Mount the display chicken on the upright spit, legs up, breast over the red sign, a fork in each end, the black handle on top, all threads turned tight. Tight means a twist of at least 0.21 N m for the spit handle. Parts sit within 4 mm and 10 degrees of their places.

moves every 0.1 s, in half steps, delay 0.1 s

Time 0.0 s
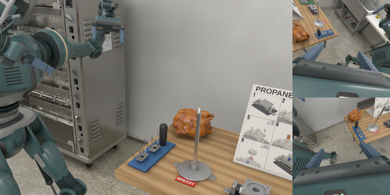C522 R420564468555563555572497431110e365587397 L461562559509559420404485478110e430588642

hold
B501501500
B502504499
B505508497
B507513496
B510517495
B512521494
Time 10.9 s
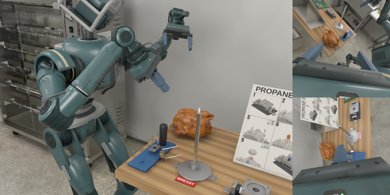C522 R519581468563578500462530412000e436592442 L539573583496559420401485493110e521599670

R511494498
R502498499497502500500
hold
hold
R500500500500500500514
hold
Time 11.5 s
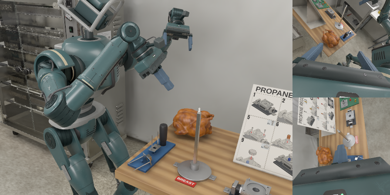C522 R522580467562577490458523412000e441588443 L539573583496559420401485493110e521599670

hold
hold
hold
hold
R493518501499492498540
R483538502496484495540
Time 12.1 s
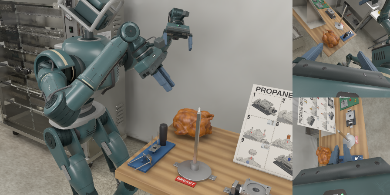C522 R522580467562577490458523412014e440588443 L539573583496559420401485493110e521599670

R475558498493476495540
R469570498492468494540
R466576501493466492538
R463580500492466494500
R463578500492466494500
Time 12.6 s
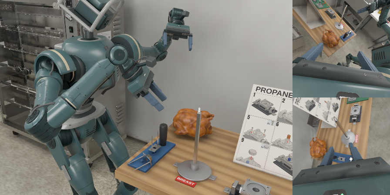C522 R515596467567574502482519404053e424600440 L539573583496559420401485493110e521599670

R464578502492466494500
R464578502492466494500
R463578500492466494500
R463580500492464494500
R464578502492466494500
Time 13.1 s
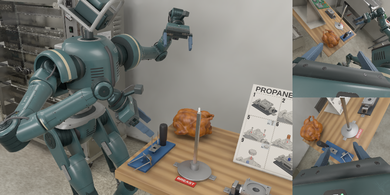C522 R505618468568570519515512402073e399608442 L539573583496559420401485493110e521599670

R463578500492466494500
R463574500492468494500
R472560501495474494500
R480542502496480495500
R489522499
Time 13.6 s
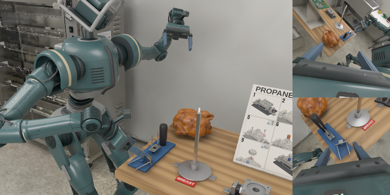C522 R495638468565568534544503410073e385608446 L539573583496559420401485493110e521599670

hold
R500500500
hold
R501502502
R511510506498498501500
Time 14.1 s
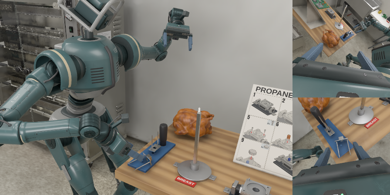C522 R494641468564568536547502412073e384608446 L539573583496559420401485493110e521599670

R523520511
R536528517499498498500
R540534521499498498500
R536532519497498500500
R527526516
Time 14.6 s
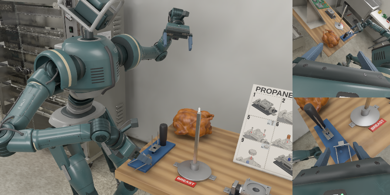C522 R502648472563568537549501413073e391616447 L539573583496559420401485493110e521599670

R521520511
R515516508
hold
R501502502
hold
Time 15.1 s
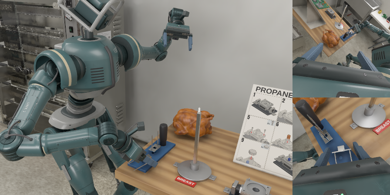C522 R506652474563568536550500413073e397621448 L539573583496559420401485493110e521599670

R500502500500500500460
R500502500500500500460
R500502500500500500460
R500502500500500500460
R500502500500500500460
R500502500500500500490
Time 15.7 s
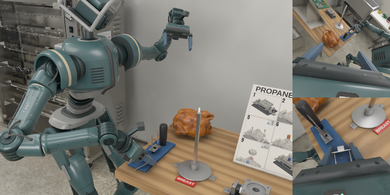C522 R506652474563568536550500413052e397621448 L539573583496559420401485493110e521599670

R500502500500500500490
R500502500500500500490
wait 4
R500478500
R502454499501502502500
R506440498507508508500
R509440498515516514500
R513450497520520517500
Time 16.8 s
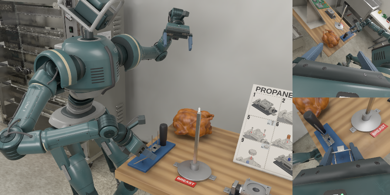C522 R506644474563569536547503412052e399619446 L539573583496559420401485493110e521599670

R513466497521522518500
R513474497520524520500
R513476497520524520500
R513478497520522520500
R511478498521522518500
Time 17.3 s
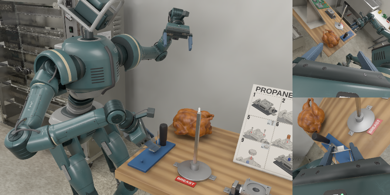C522 R510634473558573537524528407052e407617444 L539573583496559420401485493110e521599670

R513478497521524518500
R513476497520524520500
R513476497520522520500
R511476498520522520500
R511476498520524520500
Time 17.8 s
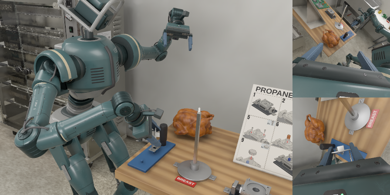C522 R513627472552576540497548412052e416614443 L539573583496559420401485493110e521599670

R513476497520524520500
R513478497521522518500
R513478497521522518500
R511476498520522520500
R513476499520524520500
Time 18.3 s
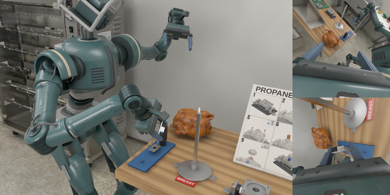C522 R517621471547576544468561428052e424611443 L539573583496559420401485493110e521599670

R514476498520524520500
R513476497523522520500
R511476498521522518500
R513476497520522520500
R514476498520522520500
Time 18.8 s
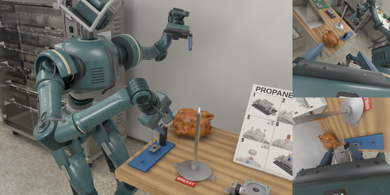C522 R520614471543576550442565451052e431608443 L539573583496559420401485493110e521599670

R514474498520524520500
R511476498520524520500
R513476497521524518500
R514476498521522518500
R514474498520522520500
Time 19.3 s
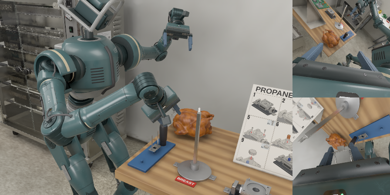C522 R524607470540573555422559479052e437604444 L539573583496559420401485493110e521599670

R513474497520522520500
R514476498521524521500
R514476498521524521500
R513476497520522520500
R514474498521522518500
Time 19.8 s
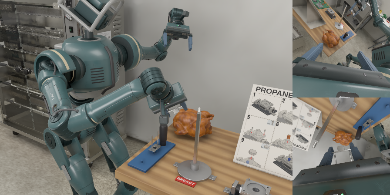C522 R528600469539569561410543508052e442599445 L539573583496559420401485493110e521599670

R514476498521524518500
R514474498520524520500
R516474497520522520500
R517476495520522520500
R523478493521524518500
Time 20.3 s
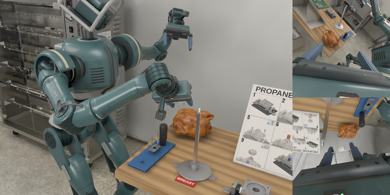C522 R532593468541564565409522535052e446595446 L539573583496559420401485493110e521599670

R537482491520522517500
R550486488517520517500
R552498486511512512500
R545506487504506505500
R527504492
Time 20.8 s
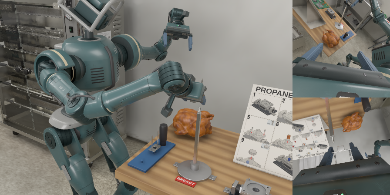C522 R543589465543559568415500553052e455589451 L539573583496559420401485493110e521599670

hold
hold
hold
R499512496502500499500
R498520494502502499500
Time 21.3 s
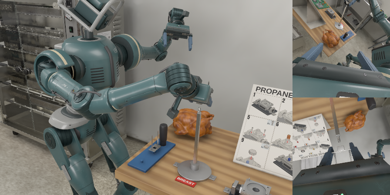C522 R546590464544559568416500554052e458587453 L539573583496559420401485493110e521599670

R497524497
R499526498
R499530498
R500530500
R500534500
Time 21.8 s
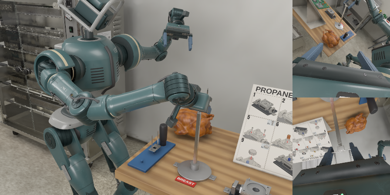C522 R546597463545559568417500555052e456592452 L539573583496559420401485493110e521599670

R500542500
R500560500
R500578500
R500584500
R500588500
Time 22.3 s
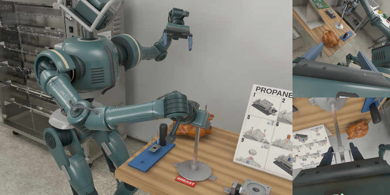C522 R546612463545559568416500555052e454599452 L539573583496559420401485493110e521599670

R500588500
R498588501
R498586501
R498578501
R498560501500500500500
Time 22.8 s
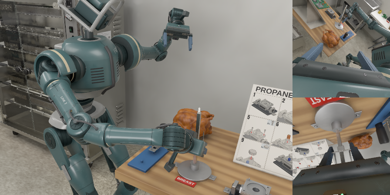C522 R546636463545558568417500555052e452610454 L539573583496559420401485493110e521599670

R498540501
R498526501
R498518501
R498510501
hold
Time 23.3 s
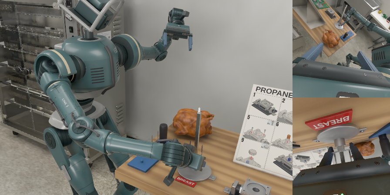C522 R546647463545558568417501555052e452614456 L539573583496559420401485493110e521599670

hold
R498506501498500501517
hold
R500502500500500500500
hold
hold
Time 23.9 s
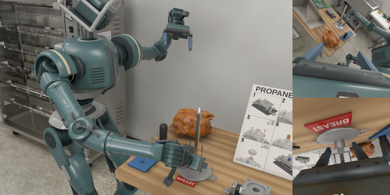C522 R546648464545559567417501555069e452614456 L539573583496559420401485493110e521599670

hold
hold
R491488487 L501518507500500506490
R481476472500498500460 L506540516501502513500
R467464460497494497460 L508564525500504521500
R456460456493488492460e476486479 L511582530501504528500
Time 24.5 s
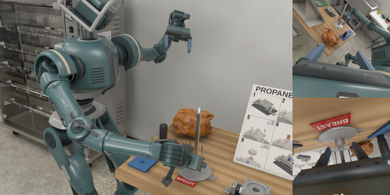C522 R544645460545559568416501555067e451613455 L539577585493559420402480494100e520603670

R451466463488482489468e474490480 L513594533501504531500
R455480476485476486500 L515596529502504533500
R460488485484472485500 L520594520502504536500
R464492489484474485500 L524588509502504536500
R462494490482474486500 L529584496502504533500e495496504
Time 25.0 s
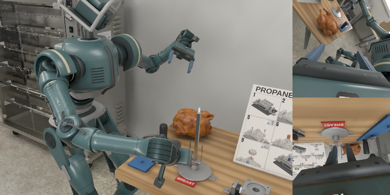C522 R532637452539562568409516538026e445610450 L543601592473554420412452497100e510618669

R464494492482474486500 L534578484502504533500
R464494492484474485500 L539570469502504533500
R467496492485476486500 L541562456501502531500
R469494492487478488500 L540548449502502527500
R473494494487480488500 L539534447501500523500
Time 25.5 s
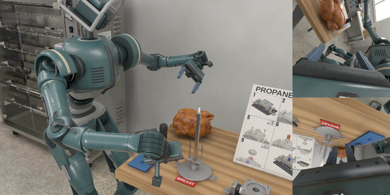C522 R522636450531568566406532511026e438609446 L552622586453542422433426501100e516613668

R473496494488480489500 L539526447502500520500e553516451
R472496492487478488500 L541522435500500521500e552552425
R471494491485478486500 L543520422500502521500e550558408
R467494492485476486500 L544518416502502520500
R465494491485474486500 L545516412502502520500
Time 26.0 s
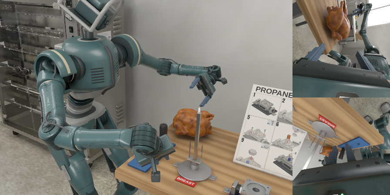C522 R514634448526573563411543487026e433608444 L564630569443531424451413501100e532619651

R465494491484474485500 L547516411500502521500
R465494491482474486500 L547516411500502521500
R465494491482474486500 L544516416499500520500
R467494489484474485500 L542514423500500518500
R467494489485476486500 L532512440502500514500
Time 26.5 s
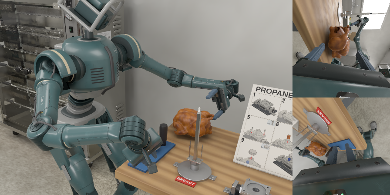C522 R504632445522580556424550458026e425607442 L576635545436519426469405502100e544622619

R465492491485476486500 L524508458501500510500
R465492491484474485500 L514504477500500506500
R467494489482474486500
R468494491484476488500
R472494492487478488500
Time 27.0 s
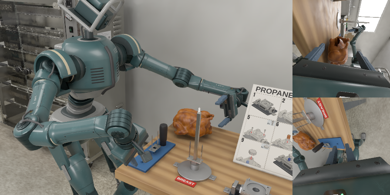C522 R495631442520585549445551434026e416605440 L582637535434514427478403502100e549615600

R482496495492486491500
hold
hold
hold
L487508485
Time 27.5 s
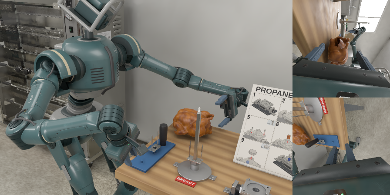C522 R491630441521587545456550425026e412605440 L582637535434514426477403502100e549615601

L472514471
L465516467
L467514468
L471510473
L476506476
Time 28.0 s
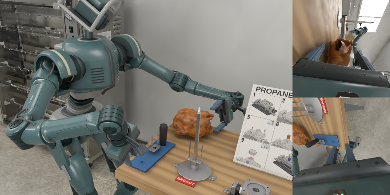C522 R491630441521587545456550425026e412605440 L574640528434514426477403502100e545622604

L479504479
L477502480
L477502480
L480502483
L488502489
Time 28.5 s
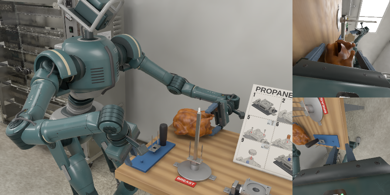C522 R491630441521587545456550425026e412605440 L568640522434514426477403502100e543626605

hold
hold
L499502498500500500460
L499502498500500500460
L500500500500500500460
L501498502500500500490
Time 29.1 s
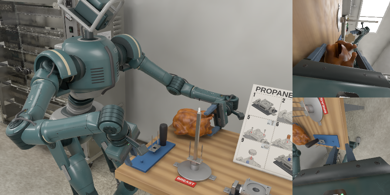C522 R491630441521587545456550425026e412605440 L567641521434514426477403501092e542627605

L501498502500500500490
L500498500498500501490
hold
L500500500500500500500
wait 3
L497476497499498496500
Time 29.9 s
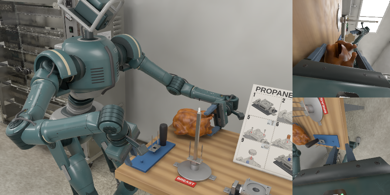C522 R491630441521587545456550425026e412605440 L567641521434514426477403502091e542627605

L492452494498494491500
L485424492497488487490
L479406489495484483490
L475398487494484481490e500494540
L471398485496484480500
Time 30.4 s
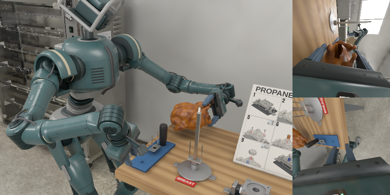C522 R491630441521587545455550425026e412605440 L564626519443519420466406501090e542627614

L470398484494482478500
L470398484494482478500
L470398484496482477500
L473400484496482477500
L476406484497480476500
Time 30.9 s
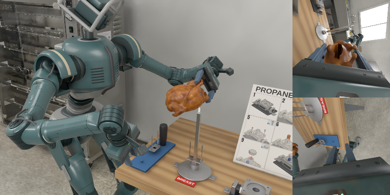C522 R491630441521587545456550425026e412605440 L556598515463527411446416497090e545620622

L481416485499478474500
L485422483500478473500e522452483
L490430485503478473500e520456474
L492434485503478473500e519450473
L494438484503478473500
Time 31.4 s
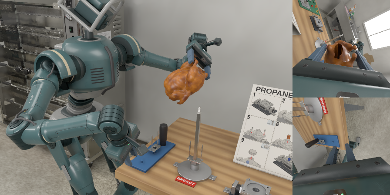C522 R491630441521587545455550425026e412605440 L550576511490533406427433484090e551607619

L495446483504478475500
L498452480506478473500
L500458479508478472500
L503464476509478474500
L506470473510478475500
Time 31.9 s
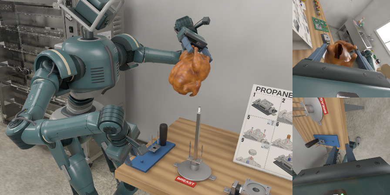C522 R491630441521587545455550425026e412605440 L550562505520537409417456464090e555592608

L508474472511478477500
L506478471513476475500
L506482468513476475500
L504482459513478475500
L500484452514478477500
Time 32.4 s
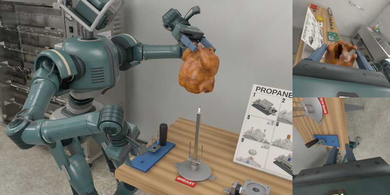C522 R491630441521587545455550425026e412605440 L551556497549539422420482442090e554578593

L491488438514476480500
L484490424514474482500
L476494412515474484500e436440399
L474494406514476485500e420424408
L476492409514476485500e407434412
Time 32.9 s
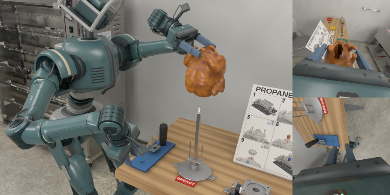C522 R491630441521587545455550425026e412605440 L549553478572537442436507424090e543563569

L476494415512478487500e395452411
L479496433509482489500e405470431
L486496457506488495500e429486453
L493498480503496497500
L499500496502500499500
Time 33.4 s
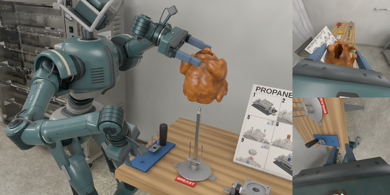C522 R491630441521587545456550425026e412605440 L543552457586534461453521414090e518552549

hold
hold
L498508504492502507500
L499518508488506513500
L504526507492504509500
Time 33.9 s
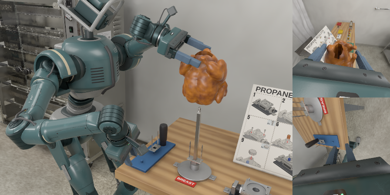C522 R491630441521587545456550425026e412605440 L543553457585535460452519414090e518552549

L501530502
L499532498
L500532500
L501534502
L500538500
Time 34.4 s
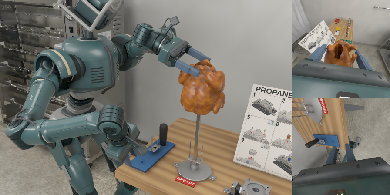C522 R491630441521587545455550425026e412605440 L543562458582537457450514415090e523556551

L497552500
L499564498
L500570500
L500568500499500498500e510526499
L500554500e504508502
